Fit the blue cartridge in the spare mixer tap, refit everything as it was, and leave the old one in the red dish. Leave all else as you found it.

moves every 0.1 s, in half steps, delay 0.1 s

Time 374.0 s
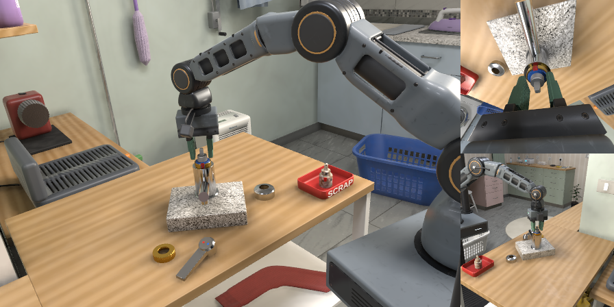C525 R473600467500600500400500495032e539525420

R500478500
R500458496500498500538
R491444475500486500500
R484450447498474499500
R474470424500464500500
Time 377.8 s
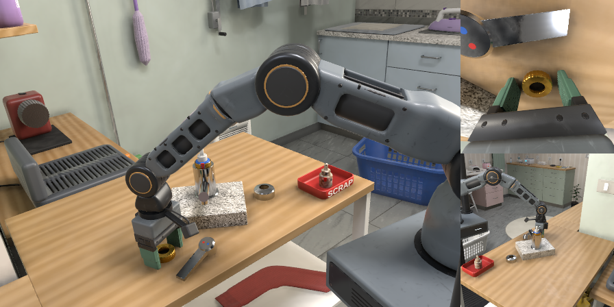C525 R452636420500600500452500412058e520540402

hold
hold
hold
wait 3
R502476501500490500500
R503452506500476500500
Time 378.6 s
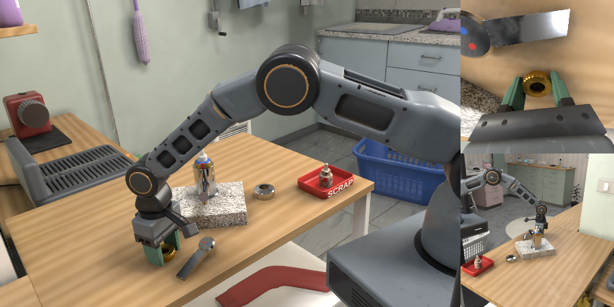C525 R452636420500600500452500412047e521539402

R509424521500446500500
R515412538500416500500
R523404554500400500500
R529408562501394498500
R532414570501394498500
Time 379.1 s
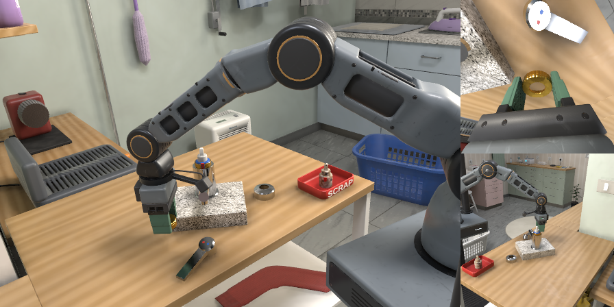C525 R456615428499600500514500401047e529527405

R533420576500394500500
R534424579498394499500
R538428580501392498500
R537434585500392500500
R539442586500396500500
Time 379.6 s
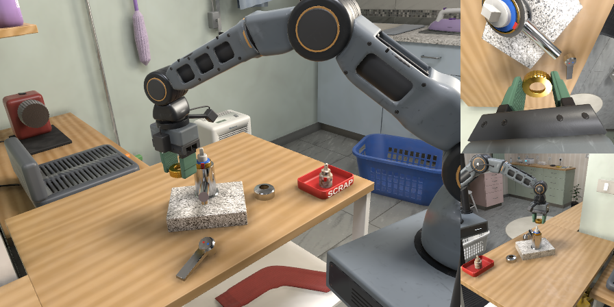C525 R465595448500600500589500454047e537521412

R536460584500406500500
R533480573500418500500
R524504552500436500500
R514520528500456500500
R506520510503474499500
